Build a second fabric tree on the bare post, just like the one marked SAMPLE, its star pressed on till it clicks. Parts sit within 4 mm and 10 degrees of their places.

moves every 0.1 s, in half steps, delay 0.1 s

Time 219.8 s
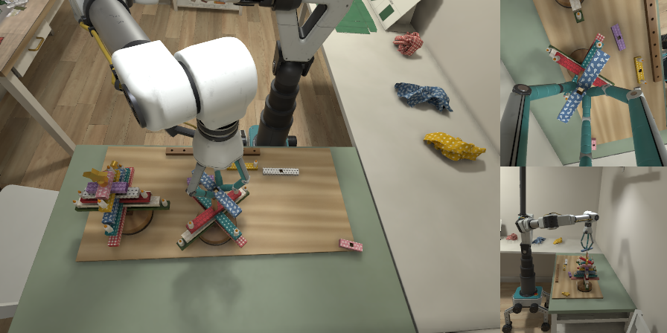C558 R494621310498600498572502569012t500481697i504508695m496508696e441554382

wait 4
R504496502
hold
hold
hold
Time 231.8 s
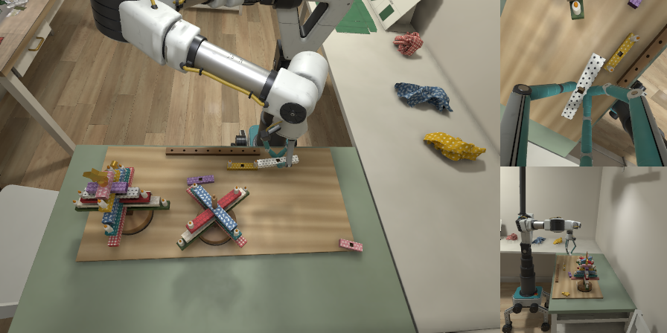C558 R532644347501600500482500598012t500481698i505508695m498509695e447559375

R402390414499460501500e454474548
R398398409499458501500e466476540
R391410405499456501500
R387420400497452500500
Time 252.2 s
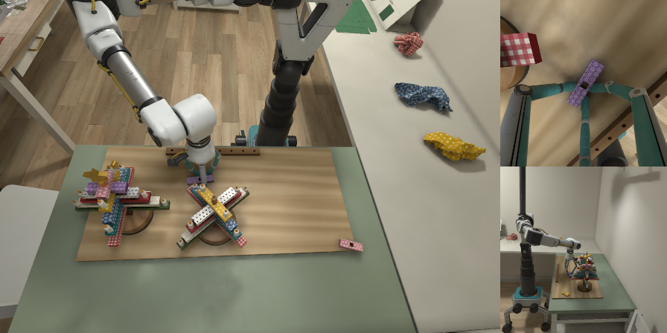C558 R481677347500600500482500598013t500481698i504509695m496509695e421577406

R501486501i473477484m528477484
R501468501t500534486
R503440500499498501500i472477483m527477483
R504412499
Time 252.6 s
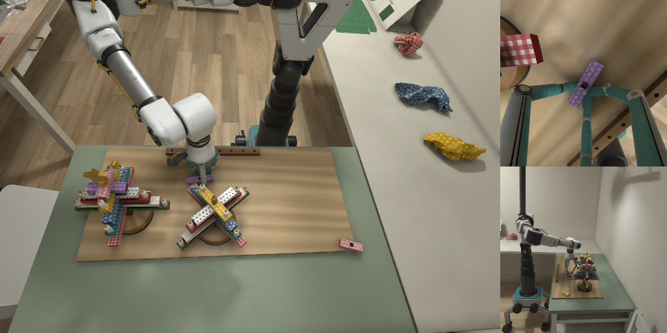C558 R481674346500600500482500598012t500482698i504509696m497509696e420576407

R506384492500494500500
R508364485500492500500e498464504
R512352475500486500500e507460493
R517346465500482500500e515454478
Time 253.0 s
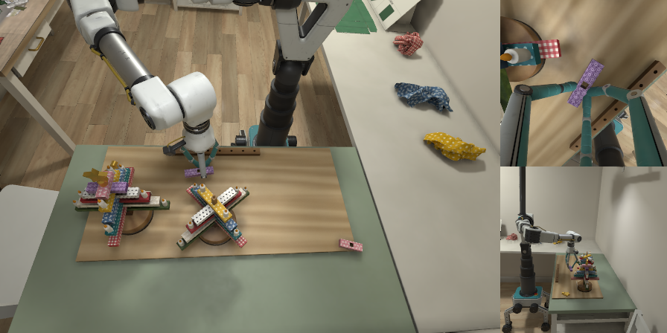C558 R481656345500600500479500598012t500482698i504509695m496509696e420571408

R522350453500476500500e524452464
R527356437500468500500
R532370422500460500500
R540384404499452499500
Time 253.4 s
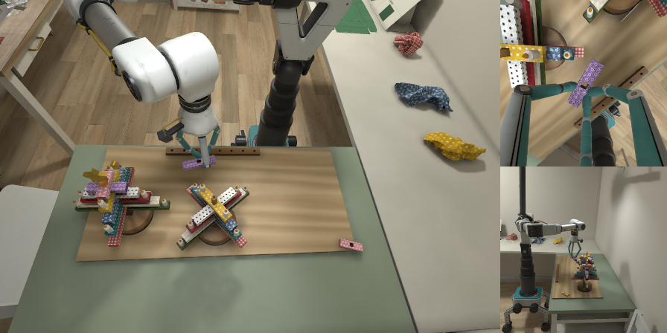C558 R484632336501600499465501594012t500482698i504509695m496509696e425562400

R544412394497448500500
R544444392497446500500
R539478407497454500500
R527508432497466500500e539498456
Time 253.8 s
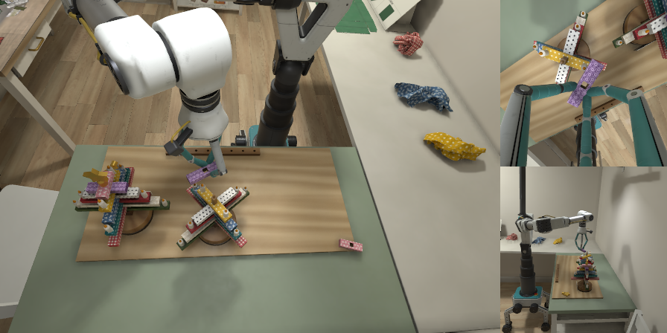C558 R491619319501600499440501580012t500482698i504509695m496509696e436557387

R516520461497480500500e521506475
R506516483497490500500e506506492
R504506496e499502501
Re499500501
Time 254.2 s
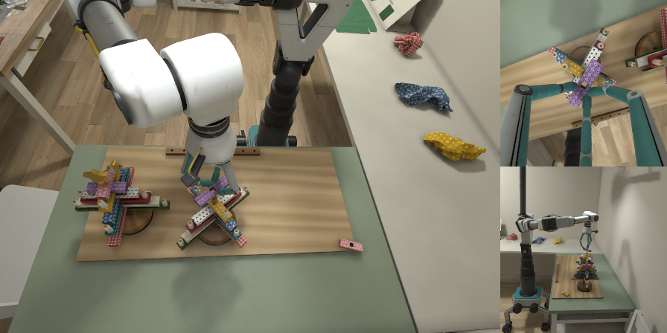C558 R494622312502600499431502572012t500482698i504509695m496509696e439557383

hold
hold
R503508503497500503500
R506516503
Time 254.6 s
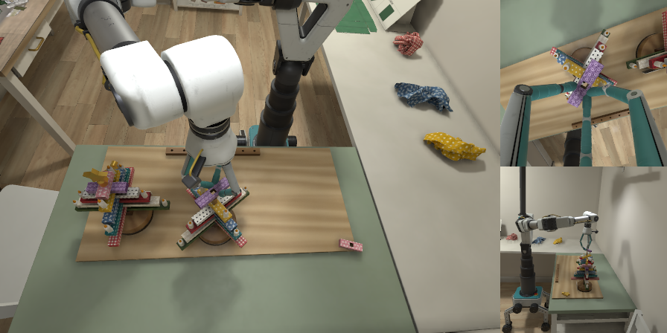C558 R494622312502600498430502572012t500482698i504509695m496509696e439557384

R506524503497500503500
R504524502
R503516503
hold
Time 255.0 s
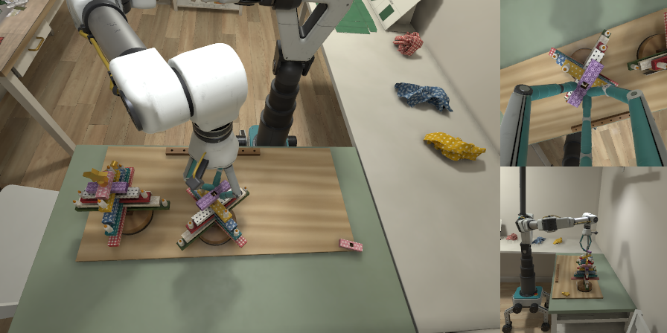C558 R494626312501600497430503572012t500482698i504509695m496509696e439558384

hold
hold
R501498501
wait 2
R503498503
R503502503
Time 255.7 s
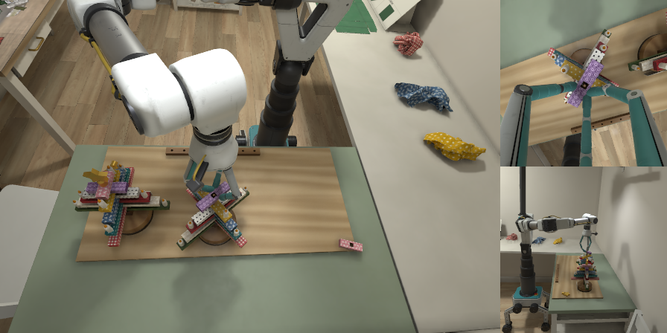C558 R494626312501600497430503572012t500482698i504509695m496509696e439559384

R503506503
R501510504
R501512504
R501498501
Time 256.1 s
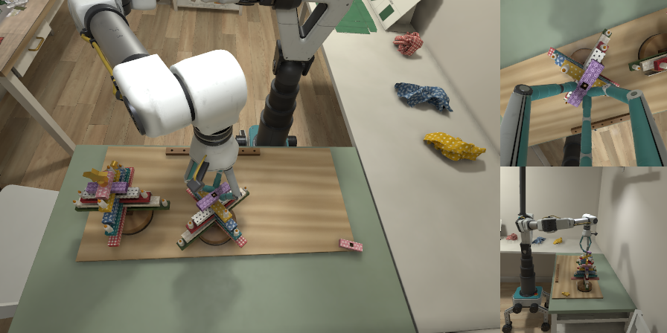C558 R494627312501600497430503572012t500482698i504509695m497509695e438559384

hold
hold
hold
hold
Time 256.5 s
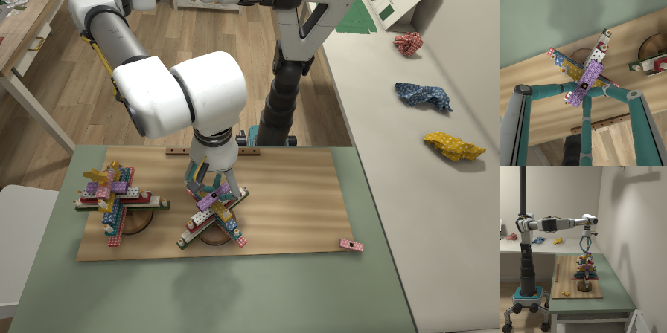C558 R494627312501600497430503572012t500482698i504509695m496509696e438559384

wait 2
R501498504
R501504504
R503508503
R503510503
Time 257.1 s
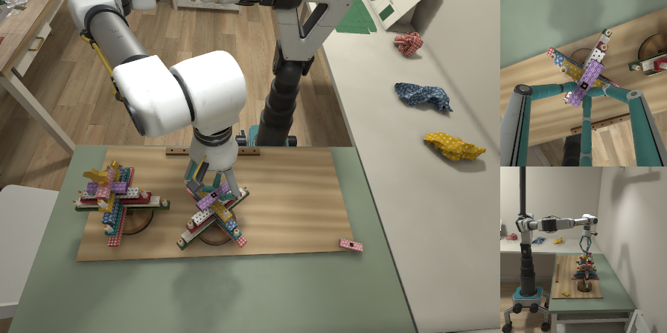C558 R494628312501600497430503572012t500482698i504509695m496509696e438559384

R501510501
R503510503
R503510503
R503510503
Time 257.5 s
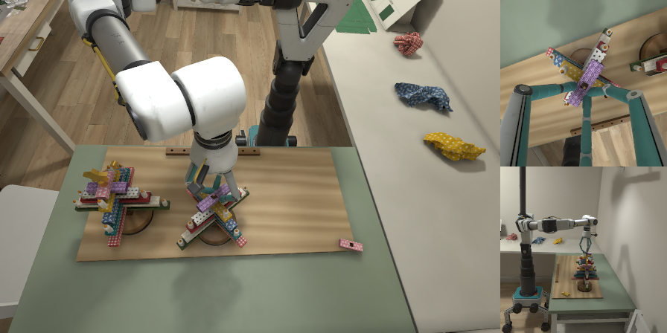C558 R494630312501600497430503572012t500482698i504509695m496509696e438560384

R501510501
R503510503
R503510503
R503512503
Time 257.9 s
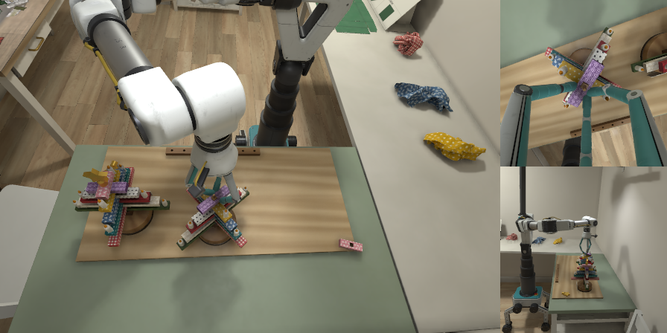C558 R494632312501600497430503572012t500482698i504509695m496509696e438561383

R501508501
hold
hold
hold
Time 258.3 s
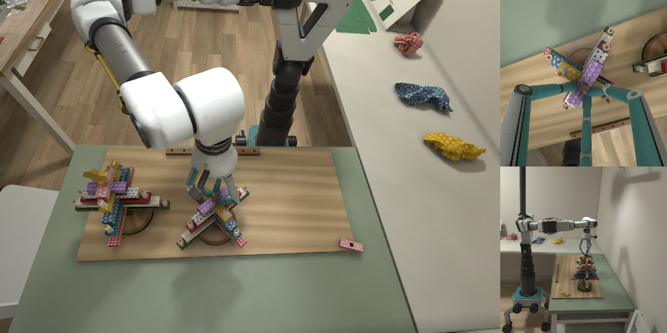C558 R494633312501600497430503572012t500482698i504509695m496509696e438562383

Rt500524491i480484489m520484489
Rt500507498i494495497m506495497
Rt500499500i501500500m499500500
Rt500499500i501500500m499500500
Rt500499500i501500500m499500500
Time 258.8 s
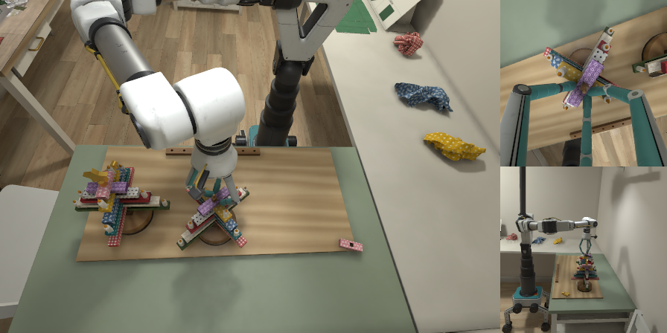C558 R494633312501600497430503572017t500479698i505510696m495510696e438562383

Rt500499500i501500500m499500500
Rt500495500i509503501m491503501
Rt500492500i514504502m484504502
Rt500493501i514503503m485503503
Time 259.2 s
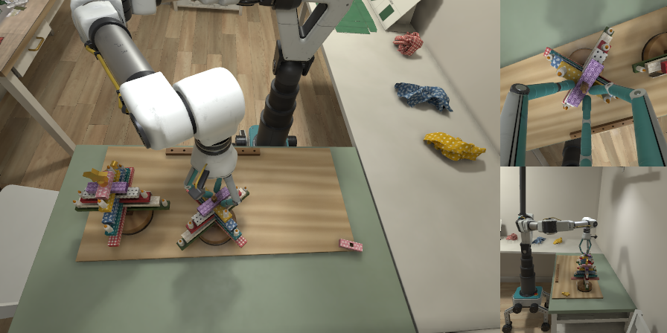C558 R494633312501600497430503572031t500473699i514513697m485513697e438562383

Rt500499501m492501502
R503494503t500502501i504500501
R503476503m499500500
R503456503t500501500
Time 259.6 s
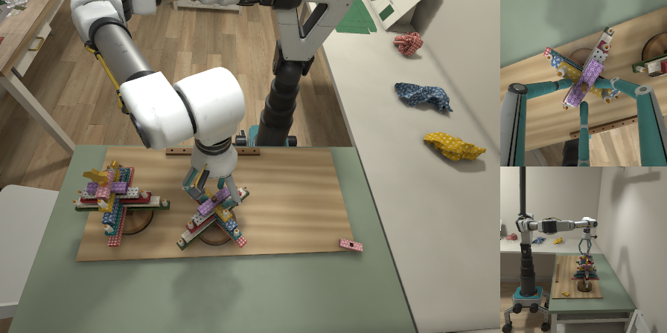C558 R494633312501600497430503572041t500472700i523514699m477514699e438561383

R510432502500502500500
R523424501500506500500i501500500
R554434494500514500500
R587454488500524500500e553468460
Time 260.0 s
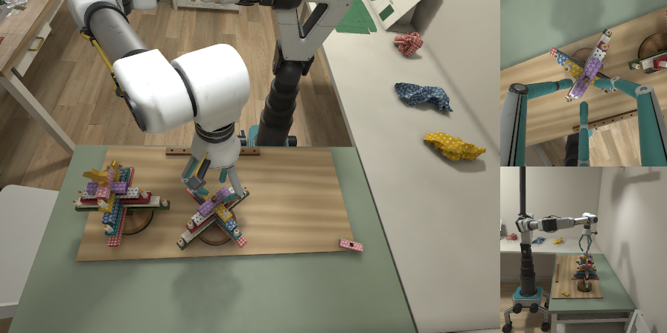C558 R497622311501600497433503574042t500473700i523514699m477514699e440557382

R622484483503534500500
R644506479503540500500
R654524478501544499500
R657536479500544500500
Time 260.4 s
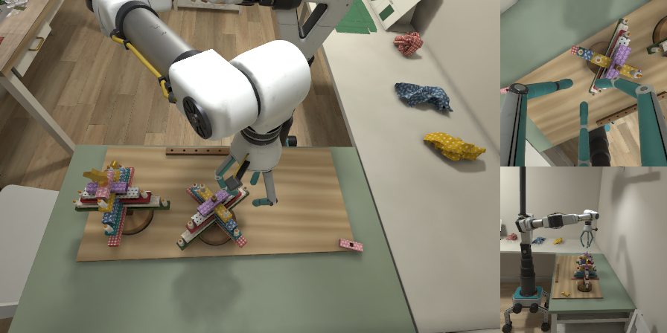C558 R518621308500600498449502586042t500473700i524514699m477514699e454554372

R652546480500544500500
R652550480500544500500
R650558480500542497500
R648562481500542497500
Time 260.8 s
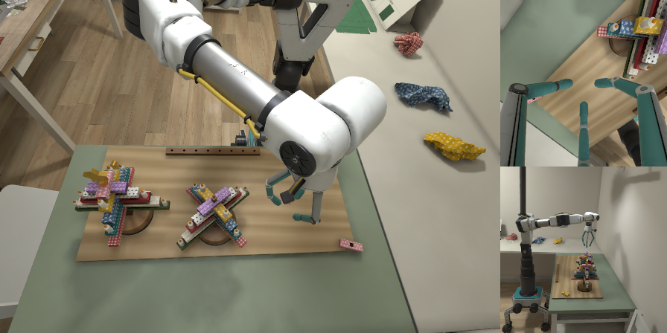C558 R542630304500600499472501596042t500473700i524514699m477514699e474556361

R645568481499542499500e625532456
R642572481500542500500e632536463
R640578481500540500500
R637582481499538499500
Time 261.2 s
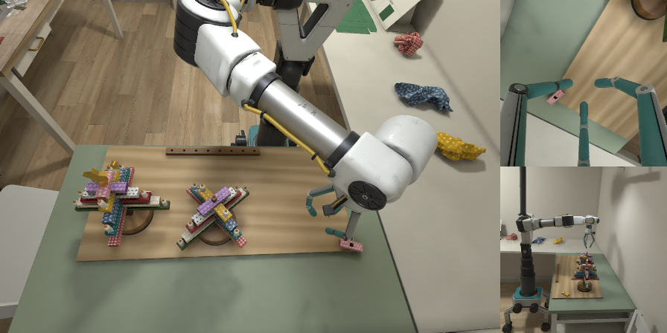C558 R566641301500600500495500600042t500473700i524514699m477514699e495562355

R630592482499536499500
R621598484499534499500
R602600488499530499500
R581596491499524499500
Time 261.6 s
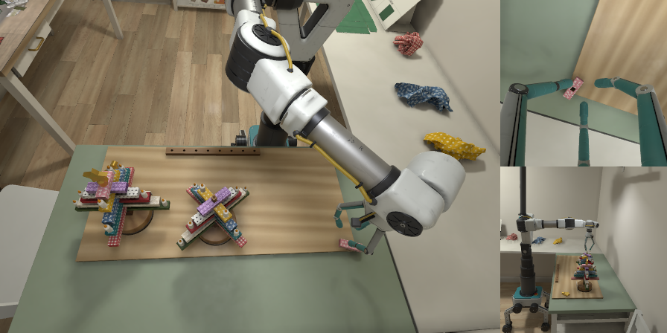C558 R586657298500600501515499599042t500473700i524514699m477514699e517573353

R553582495497516500500
R531564499
R514538501
hold
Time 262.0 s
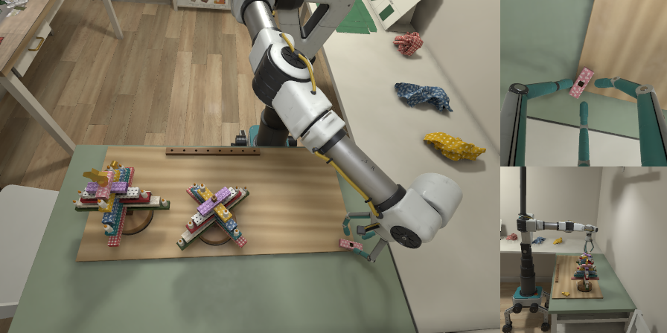C558 R592669297500600500522500598042t500473700i524514699m477514699e526581355

hold
R501500504500500500500
hold
hold
R501500501
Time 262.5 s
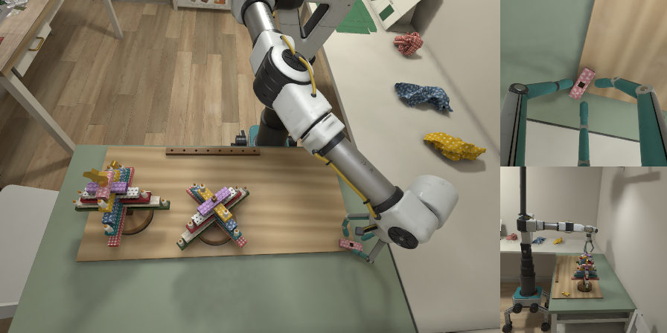C558 R592670297500600500522500598042t500473700i524514699m477514699e526581355

R501514501
R501528504
R501536504
R501532504
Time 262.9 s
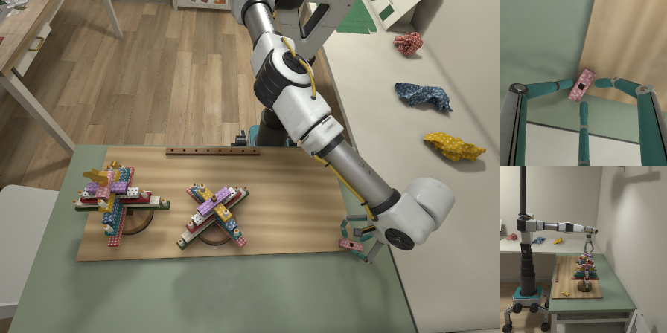C558 R592674297500600500522500598042t500473700i524514699m477514699e527583355

R501520501
hold
hold
hold
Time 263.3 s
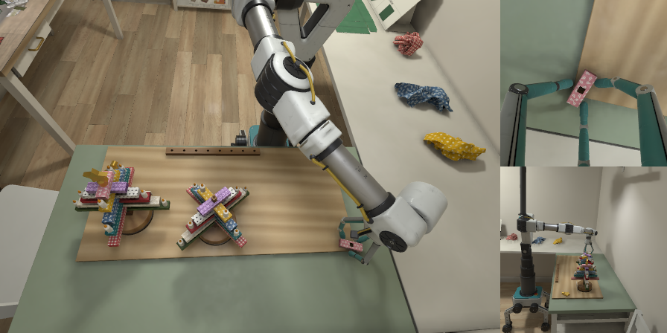C558 R593677297500600500522500598042t500473700i524514699m477514699e527585355

hold
Rt500505500i496497500m503497500
hold
Rt500505500i496497500m504498500
Rt500505500i496498500m504498500
Rt500505500i496498500m504498500
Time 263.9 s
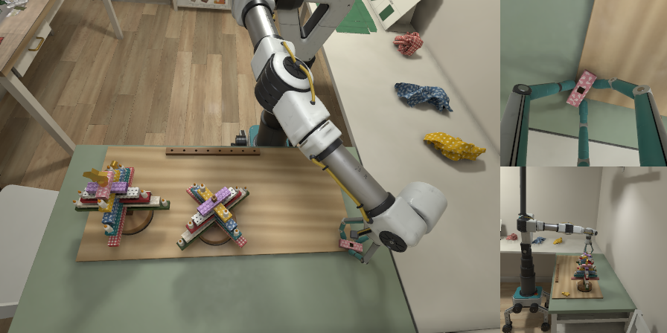C558 R593677297500600500522500598032t500478700i519511699m480512699e527585355

Rt500500499i501500500m504497500
Rt500499499i501500500m504497500
Rt500508498i493495498m505496498
Rt500522494i476486491m519488492
